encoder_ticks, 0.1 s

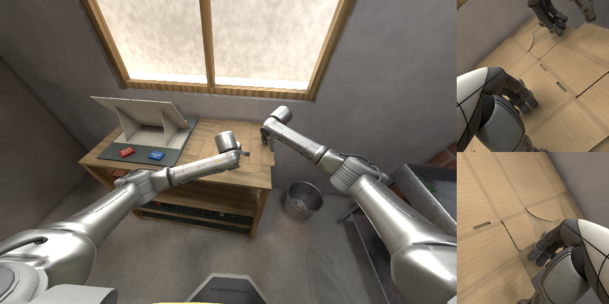R joints 57 31 -52 73 44 -74 27, 775 -183 814, -19 -20 -96, 93 28 -24, 58, tips 13 14 134, 25 88 135, 7 88 135, -11 89 131. L joints 48 23 -59 95 22 -77 60, 674 -1 801, -2 0 -100, -98 22 2, 62, tips 12 -12 134, 25 -91 135, 6 -90 135, -11 -92 131. Torso joints 694. Base. Head 3 45. Camera 139 4 1395, 71 4 -71, 6 -100 0
2691,2395,1459,2877,2549,1201,2352,58,13,14,134,25,88,135,7,88,135,-11,89,131,2598,2308,1371,3129,2301,1174,2726,62,12,-12,134,25,-91,135,6,-90,135,-11,-92,131,694,0,0,2048,2086,2557

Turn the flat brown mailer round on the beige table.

2686,2391,1456,2869,2543,1211,2351,58,12,14,134,25,88,135,6,87,135,-11,89,131,2597,2308,1363,3119,2297,1188,2730,63,13,-11,134,25,-91,135,6,-90,135,-11,-91,131,694,0,0,2048,2086,2557
